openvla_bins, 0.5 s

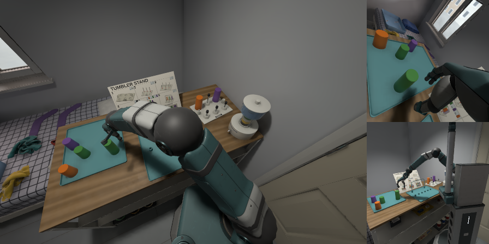R -364 75 716, 0 61 80, -82 -45 34, 61, tips 15 9 125, 24 84 126, 6 85 125. Base. Camera 765, 0 -61 -79

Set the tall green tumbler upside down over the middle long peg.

92 146 121 127 122 117 162 128 128 128 128 128 128 128 128 128 128 128 128
